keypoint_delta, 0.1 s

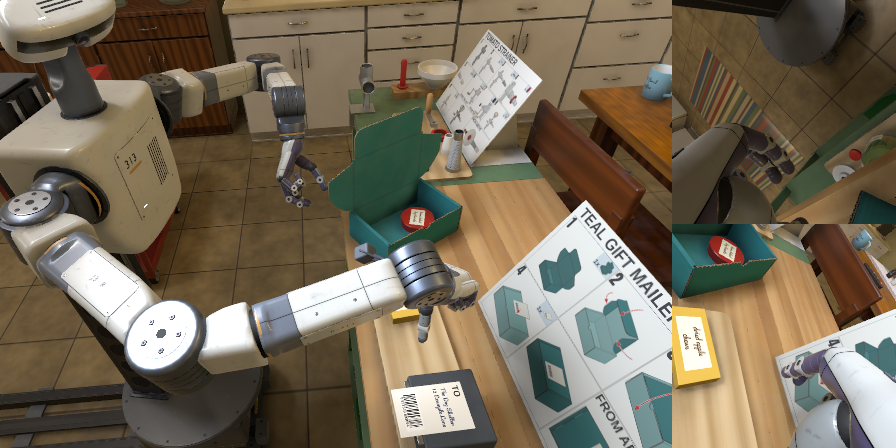R 156 622 461, 6 100 -4, 60 0 80, 96, tips 15 -9 124, 24 103 125, 6 103 125, -10 40 66, -22 39 59. L -77 639 833, 65 65 -40, 76 -60 26, 41, tips 15 -19 124, 24 -75 125, 6 -74 125, -10 -40 66, -21 -39 60. Base. Camera 763, -2 66 75, 100 4 0

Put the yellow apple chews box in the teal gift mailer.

R501500502502499503497500496t500500500i500499500m500500500r500500500l500500500 L500500502497503498504498500m500500500r500500500l500500500 B501500487
